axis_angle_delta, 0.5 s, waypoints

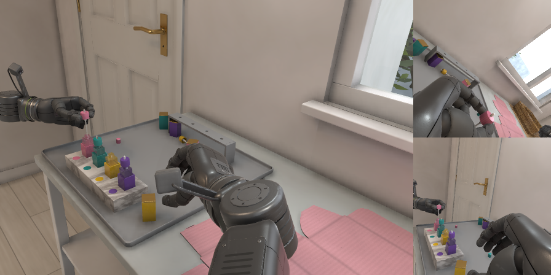R 430 -184 159, -8 71 -70, 66 57 50, 36, tips 15 21 124, 21 72 125, 4 72 125, -12 73 122, -28 75 109. L 456 199 140, 0 -100 -1, -100 0 1, 4, tips 15 -34 124, 15 -63 125, 7 -45 63, -10 -43 56, -22 -42 51. Base. Camera 149 -551 472, 62 65 -44, 74 -68 5

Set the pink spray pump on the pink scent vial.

right position: 0.0 0.0 0.0; rotation: 0.96 0.23 0.14 0.1; gripper: 3.7; thumb: 0.0 0.0 0.0; index: 0.0 0.0 0.0; middle: 0.0 0.0 0.0; ring: 0.0 0.0 0.0; little: 0.0 0.0 0.0
left position: 0.0 -0.1 -2.4; rotation: 0.98 -0.18 0.00 0.7; gripper: 0.0; thumb: 0.2 -1.5 -0.5; index: 0.3 1.4 -0.5; middle: 0.0 0.0 0.0; ring: 0.0 0.0 0.0; little: 0.0 0.0 0.0
base: 0.0 0.0 0.0
